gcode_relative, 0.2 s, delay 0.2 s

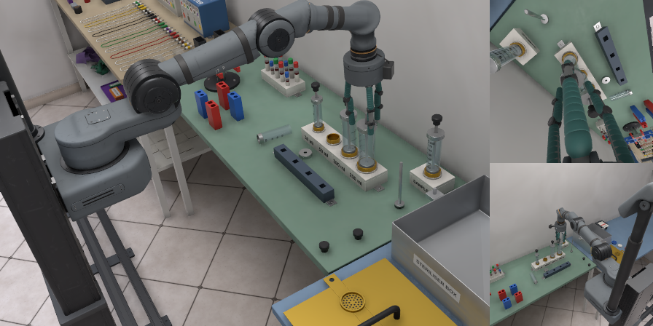R 743 -75 197, 4 0 -100, -99 -12 -4, 63. Base. Camera -50 -1085 1069, 31 73 -60, 87 -48 -13

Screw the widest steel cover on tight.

G91 G1 X0.0 Y0.0 Z0.0 A-1.0 B0.1 C25.4 S63.4
